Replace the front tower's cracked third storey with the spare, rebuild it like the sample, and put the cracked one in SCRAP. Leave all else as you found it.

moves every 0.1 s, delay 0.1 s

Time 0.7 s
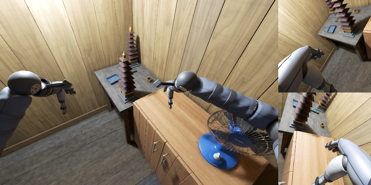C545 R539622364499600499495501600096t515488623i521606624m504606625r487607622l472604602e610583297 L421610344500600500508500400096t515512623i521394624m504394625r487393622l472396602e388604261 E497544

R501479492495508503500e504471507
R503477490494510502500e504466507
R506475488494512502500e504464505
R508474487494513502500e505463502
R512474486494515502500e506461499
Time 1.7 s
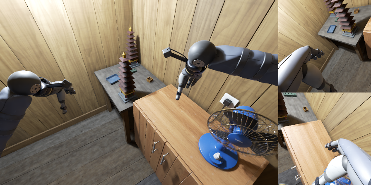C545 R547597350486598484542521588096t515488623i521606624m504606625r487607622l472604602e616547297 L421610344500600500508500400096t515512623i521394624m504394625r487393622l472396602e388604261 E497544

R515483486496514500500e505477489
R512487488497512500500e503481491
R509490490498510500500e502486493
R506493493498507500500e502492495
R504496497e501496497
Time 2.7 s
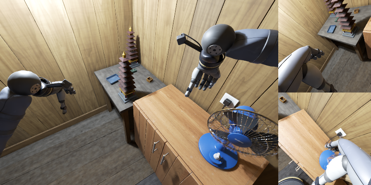C545 R556588342480596482565527571096t515488623i521606624m504606625r487607622l472604602e618534291 L421610344500600500508500400096t515512623i521394624m504394625r487393622l472396602e388604261 E497544

L495518487507498496500
L493528479511498494500
L494533474514497492500
L497535472515497491500
L501535471515497491500
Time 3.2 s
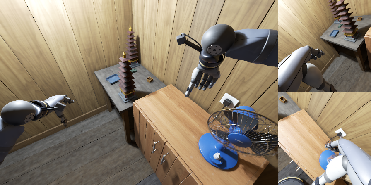C545 R556588342480596482565527571096t515488623i521606624m504606625r487607622l472604602e619534291 L420622335510598519513517402096t515512623i521394624m504394625r487393622l472396602e386610239 E497544

L506535470515496491500
L509534470515496491500
L513533469515497491500
L516532468515497491500
L518529470514496492500
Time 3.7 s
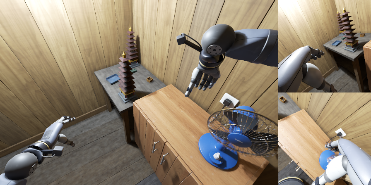C545 R556588342480596482565527571096t515488623i521606624m504606625r487607622l472604602e618534291 L425640320524585547523542412096t515512623i521394624m504394625r487393622l472396602e401618201 E497544

L519525474512497493500
L518519479510498494500
L516515483508498495500
L520517479509498494500
L527522473512498493500
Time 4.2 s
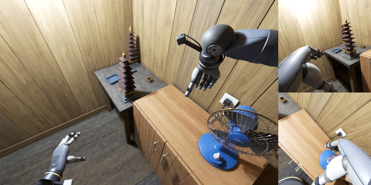C545 R555588342480596482565527571096t515488623i521606624m504606625r487607622l472604602e618534291 L435651308529571564533555424096t515512623i521394624m504394625r487393622l472396602e422618181 E497544

L532523469514497492500
L534520470513497492500
L528515477510498494500
L519511485507499496500
L509506493
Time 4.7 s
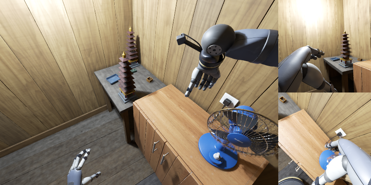C545 R555588342480596482565527571096t515488623i521606624m504606625r487607622l472604602e618534291 L450661295533551579544566439096t515512623i521394624m504394625r487393622l472396602e438616173 E497544

L502502498501500499500
hold
hold
hold
B503500503
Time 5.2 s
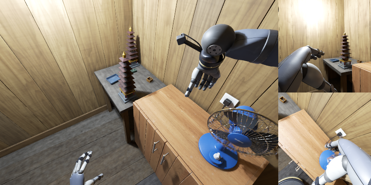C545 R555588342480596482565527571096t515488623i521606624m504606625r487607622l472604602e618534291 L452662293534549580545566441096t515512623i521394624m504394625r487393622l472396602e440616173 E497544

L500500500 B509500509
B515500517
B522500524
R498501504 B528501530
B534501537
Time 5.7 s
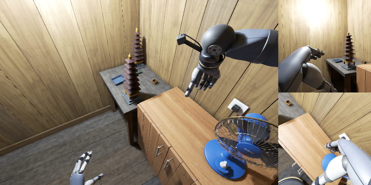C545 R555588342480596482565527572096t515488623i521606624m504606625r487607622l472604602e619534289 L452662294534549580545567441096t515512623i521394624m504394625r487393622l472396602e440616173 E497544

L499500501 B539502541
B544502546
B548502551
B553503556
B558503562
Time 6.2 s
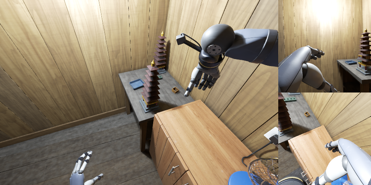C545 R555588342480596482565527571096t515488623i521606624m504606625r487607622l472604602e620534286 L452661293534549580545566441096t515512623i521394624m504394625r487393622l472396602e439616172 E497544

R498500502 B562504565
L498501501 B564504568
B567505571
R498500500 B569505572
B571505574
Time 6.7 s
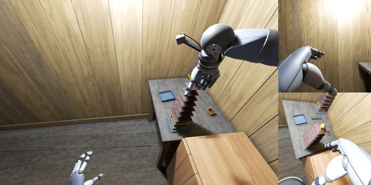C545 R555588342480596482565527571096t515488623i521606624m504606625r487607622l472604602e620534284 L452661293534549580545566441096t515512623i521394624m504394625r487393622l472396602e439616171 E497544

B572505574
B572506576
B572506576
B572506574
B570505572
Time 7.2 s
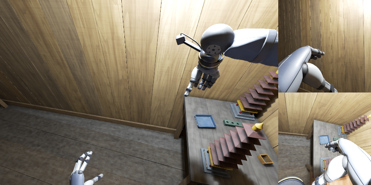C545 R555588342480596482565527571096t515488623i521606624m504606625r487607622l472604602e620534284 L452662293534549580545566440096t515512623i521394624m504394625r487393622l472396602e439616170 E497544

B568505571
B566505570
B564505567
B561504563
B557504558
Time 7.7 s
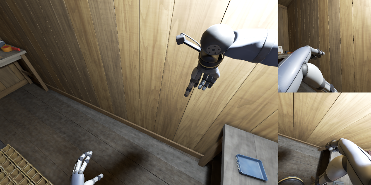C545 R555588342480596482565527571096t515488623i521606624m504606625r487607622l472604602e620534285 L452662293534549580545566440096t515512623i521394624m504394625r487393622l472396602e439616171 E497544

B553504555
B548503549
B543503542
R500499497 B537502537
B532502530
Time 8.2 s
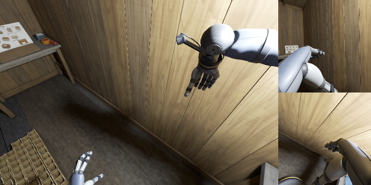C545 R555588342480596481565527571096t515488623i521606624m504606625r487607622l472604602e619534287 L452662293534549580545566440096t515512623i521394624m504394625r487393622l472396602e440616171 E497544

L501499499 B526502523
R501499498 B520501517
R502499498 B514501510
B508501505
hold
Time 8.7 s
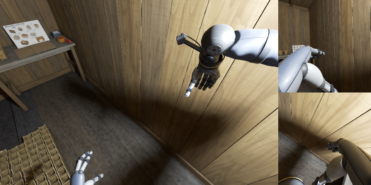C545 R556588342480596481565527571096t515488623i521606624m504606625r487607622l472604602e619534290 L452662293534549580545566440096t515512623i521394624m504394625r487393622l472396602e440616172 E497544

hold
hold
hold
R499500501
hold
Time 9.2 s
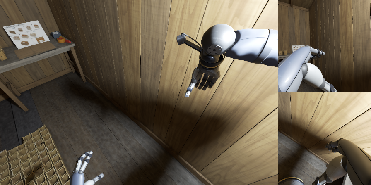C545 R556588342480596482565527571096t515488623i521606624m504606625r487607622l472604602e618534291 L452661293534549580545566441096t515512623i521394624m504394625r487393622l472396602e440616173 E497544

hold
hold
B500500500
B501500498
B502500495
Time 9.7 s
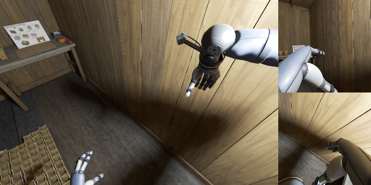C545 R555588342480596482565527571096t515488623i521606624m504606625r487607622l472604602e618534291 L452661293534549580545566441096t515512623i521394624m504394625r487393622l472396602e440616173 E497544

B503500490
B504500484
B506500479
B507500475
R501500500 B509500471
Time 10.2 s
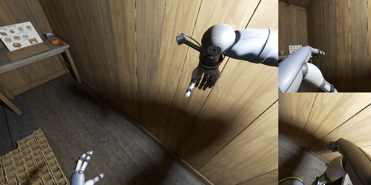C545 R555588342480596482565527571096t515488623i521606624m504606625r487607622l472604602e618534292 L452661293534549580545566441096t515512623i521394624m504394625r487393622l472396602e441616172 E497544

B510500468
B512500463
B513499458
L501500501 B514499453
B515499449
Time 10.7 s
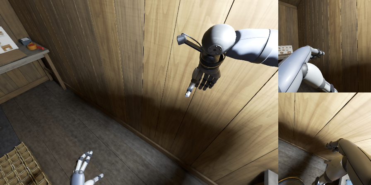C545 R556588342480596482565527571096t515488623i521606624m504606625r487607622l472604602e617534292 L452661293534549580545566440096t515512623i521394624m504394625r487393622l472396602e441616171 E497544

R501500500 B516499446
B518499442
B519499438
B520498434
B521498431
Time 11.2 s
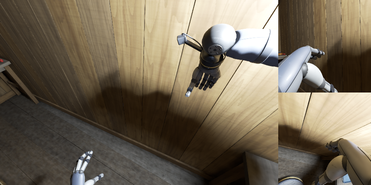C545 R556588342480596482565527571096t515488623i521606624m504606625r487607622l472604602e617534293 L453662294534549580545566440096t515512623i521394624m504394625r487393622l472396602e442616171 E497544

R501500499 B522498430
B523498427
B523498424
B524497421
B525497420
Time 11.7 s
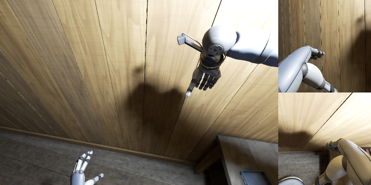C545 R556588342480596482565527571096t515488623i521606624m504606625r487607622l472604602e617534293 L453662293534549580545566440096t515512623i521394624m504394625r487393622l472396602e442616170 E497544

R501500500 B526497419
B526497419
B527497417
B527497417
B528497416
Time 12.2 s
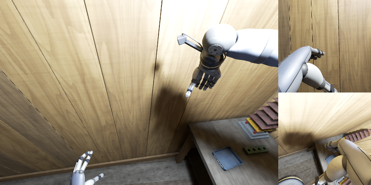C545 R556588342480596482565527571096t515488623i521606624m504606625r487607622l472604602e617534293 L453662294534549580545566440096t515512623i521394624m504394625r487393622l472396602e442616170 E497544

B528497416
B528497416
B528497415
B528497415
B528497415
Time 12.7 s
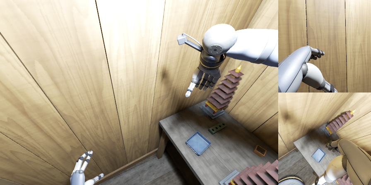C545 R556588342480596482565527571096t515488623i521606624m504606625r487607622l472604602e617534293 L453662293534549580545566440096t515512623i521394624m504394625r487393622l472396602e442616169 E497544

B528497416
B528497416
B528497416
B527497417
B527497418
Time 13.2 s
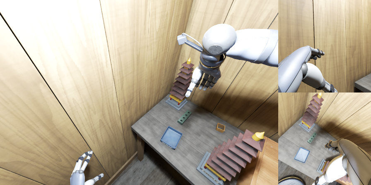C545 R556588342480596482565527571096t515488623i521606624m504606625r487607622l472604602e617534293 L453662293534549580545566440096t515512623i521394624m504394625r487393622l472396602e442616169 E497544

B527497420
B526497421
B525497422
B525497424
B524497426
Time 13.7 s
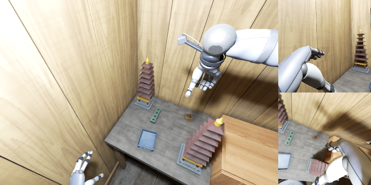C545 R556588342480596482565527571096t515488623i521606624m504606625r487607622l472604602e617534293 L453662293534549580545566440096t515512623i521394624m504394625r487393622l472396602e442616170 E497544

B524497429
B523497432
B522497435
B521497438
B520497441
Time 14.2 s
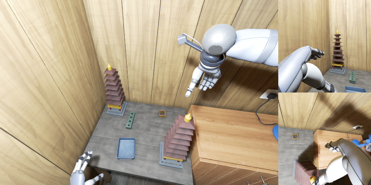C545 R556588342480596482565527571096t515488623i521606624m504606625r487607622l472604602e617534292 L453662293534549580545566440096t515512623i521394624m504394625r487393622l472396602e442616170 E497544

B519497445
B518497448
B517498452
R499500500 B515498456
B514498459
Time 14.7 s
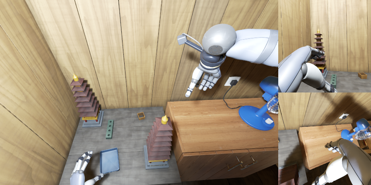C545 R556588342480596482565527571096t515488623i521606624m504606625r487607622l472604602e617534292 L452662293534549580545566440096t515512623i521394624m504394625r487393622l472396602e441616171 E497544

B513498460
B512498464
B511498467
B510498471
B508498474
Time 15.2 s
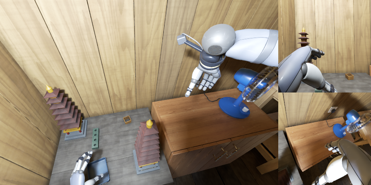C545 R556588342480596482565527571096t515488623i521606624m504606625r487607622l472604602e618534292 L452662293534549580545566440096t515512623i521394624m504394625r487393622l472396602e441616172 E497544

L499500499 B507498478
B506498481
B505498485
R499500500 B503498489
B502498492
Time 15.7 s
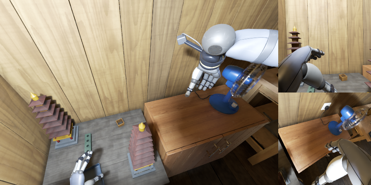C545 R556588342480596482565527571096t515488623i521606624m504606625r487607622l472604602e618534291 L452662293534549580545566440096t515512623i521394624m504394625r487393622l472396602e441616173 E497544

hold
hold
B500500500
R500503500 L500503500
R500510500e500509500 L500510500e500509500
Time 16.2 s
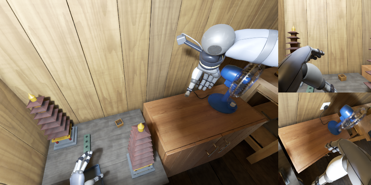C545 R555588342480596482565527571096t515488623i521606624m504606625r487607622l472604602e618534291 L452662293534549580545566441096t515512623i521394624m504394625r487393622l472396602e440616173 E497544

R500516500e500517500 L500516500e500517499
R500518500e500520500 L500518500e500520499
R500514500e500515500 L500514500e500516499
R500507500e500508500 L500507500
hold
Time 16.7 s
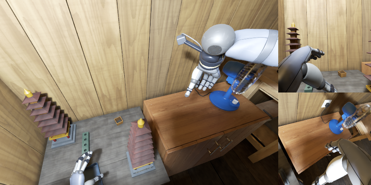C545 R555588342480596482565527571096t515488623i521606624m504606625r487607622l472604602e618534291 L452661293534549580545566440096t515512623i521394624m504394625r487393622l472396602e440615173 E497544

hold
hold
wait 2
Ri501500500r500494501l500499500
Ri502500500m501500500r500467498l502482507
Rm502500500r502438474l505451500
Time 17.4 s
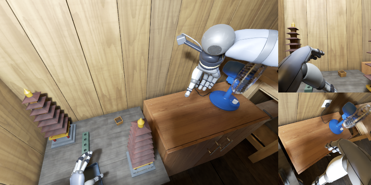C545 R556588342480596482565527571096t515488623i522606624m504606625r487603622l472603603e618534291 L452662293534549580545566440096t515512623i521394624m504394625r487393622l472396602e440616173 E497544

Ri502500500m502500500r502443453l507437475
Rr503467451l505454453
Rr502492471l503482460
Rl500499479
Rl501500496
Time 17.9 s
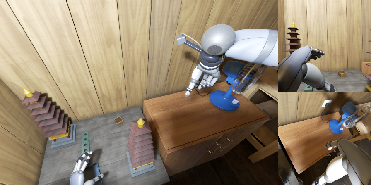C545 R556588342480596482565527571096t515488623i524605624m506606625r490540571l478538564e618534291 L452662293534549580545566440096t515512623i521394624m504394625r487393622l472396602e440616173 E497544

Rr500501495l501501496 Lt500501500i500499500
Lt500506498i500493497m500496498r500499499
Rr500501497 Lt500514493i500484491m500489494r500492496l500496497
Lt502520487i500478485m500481487r500484490l499489492
Lt502519486i500482486m500481486r500482487l499485488
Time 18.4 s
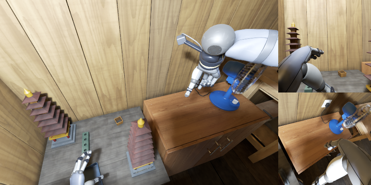C545 R556588342480596482565527571096t515488623i524605624m506606625r490540566l479539559e618534291 L452662293534549580545566440096t515521620i521386621m504387622r487389619l472395602e440616173 E497544

Lt499511490i500489490r500488490l498484486
Lt499504495i500495494m500493494r500493494
Lt499501497r500494495
Ll499496495
Li502504504
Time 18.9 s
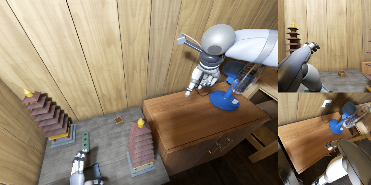C545 R556588342480596482565527571096t515488623i524605624m506606625r490541566l479539559e618534291 L452662293534549580545566440096t516536606i521371607m504370608r487371606l470378587e440616173 E497544

hold
Li502511507
Li501512507
Li500512506
Li500512505
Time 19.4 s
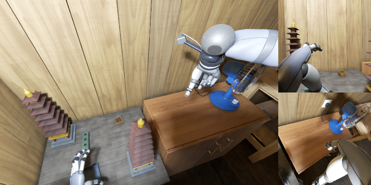C545 R556588342480596482565527571096t515488623i524605624m506606625r490541566l479539559e618534291 L452662293534549580545566440096t516536606i523382615m504370608r487369604l470376585e440616173 E497544

Li499512504
Li499511504
Li499510503
Li500509503
Li500510503
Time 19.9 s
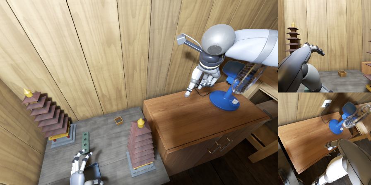C545 R556588342480596482565527571096t515488623i524605624m506606625r490541566l479539559e618534291 L452662293534549580545566440096t516536606i522399622m504370608r487369604l470376585e440616173 E497544

Li500509502
Li499510502
Lt500494507i499513502m500508507r500507507l502507508
L500498500t500488510i499509501m500512510r500512510l502511511
L500497500i499506500m500512509r500512510l502511511
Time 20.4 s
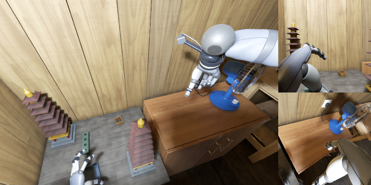C545 R556588342480596482565527571096t515488623i524605624m506606625r490541566l479539559e618534291 L452661293534549580545566440096t516534609i521416625m504373612r487372608l471379589e440616173 E497544

Lt500491507i500505500m500513509r500513509l501511509
Lt500493505i500504500m500512508r500513508l500511508
Lt500494504m500512506r500513506l500510507
Lt500492504m500513503r500513503l500510506
Lt499488505m500512501r500512501l501508504
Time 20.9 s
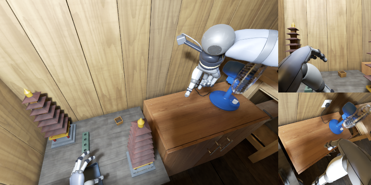C545 R556588342480596482565527571096t515488623i524605624m506606625r490541566l479539559e618534291 L452661293534549580545566440096t516519620i521422625m504393624r487393621l472396603e440616173 E497544

Lt499488504m500490498r499490497l498493496
Lm500486497r498487496l498495497
Lt500495501r498487496l496496498
Lm501486495r498487494l496496498
Lm501487495r498487494l497496498
